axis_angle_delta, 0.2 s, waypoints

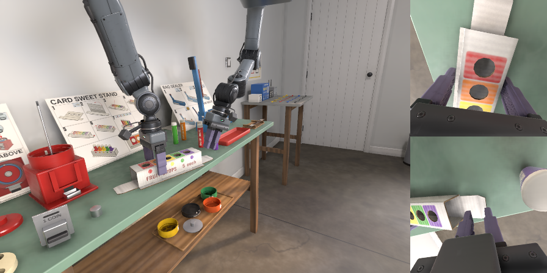R 199 39 902, 29 25 -92, -51 -77 -37, 22. L 330 226 888, -1 1 -100, 82 -58 -1, 78. Base. Camera -29 788 1176, 30 -91 -29, -95 -29 -6

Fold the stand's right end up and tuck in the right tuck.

right position: -0.1 -0.1 -0.4; rotation: 0.21 0.07 -0.98 1.1
left position: 0.0 0.0 0.0
base: 0.0 0.0 0.0
